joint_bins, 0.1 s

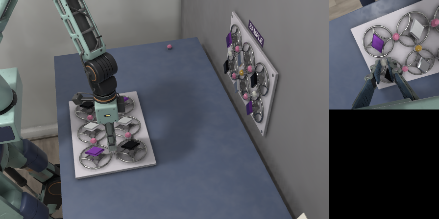R joints -16 30 -42 131 40 31 -53, 363 -127 69, 1 -1 -100, 7 100 0, 20. Torso joints 380. Base. Camera 339 -1037 1010, 15 73 -67, 98 -22 -1

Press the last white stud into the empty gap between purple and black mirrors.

131 129 129 127 129 129 126 33 128 128 128 128
